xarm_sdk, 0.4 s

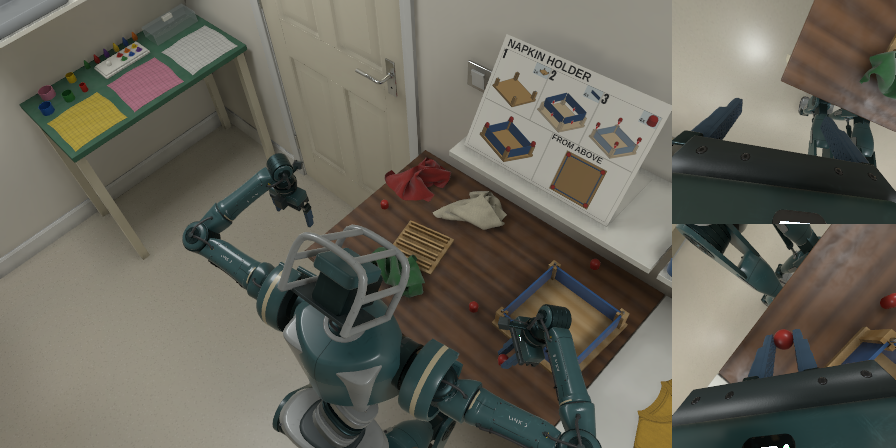R 259 -297 875, -29 37 -88, 77 63 1, 26. L 310 421 959, 0 0 -100, 0 -100 0, 110. Base. Camera -430 -529 2369, 43 45 -78, 59 -80 -14
right.set_servo_cartesian([259.3, -297.4, 875.2, 179.6, -28.0, 129.6])
right.set_gripper_position(197)
left.set_servo_cartesian([310.3, 420.5, 958.5, -179.7, 0.1, 0.0])
left.set_gripper_position(850)
base.move(0.0, 0.0, 0.0)

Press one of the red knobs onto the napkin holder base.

right.set_servo_cartesian([298.5, -362.8, 878.6, 179.9, -27.8, 115.9])
right.set_gripper_position(5)
left.set_servo_cartesian([310.2, 420.5, 958.6, -179.7, 0.1, 0.0])
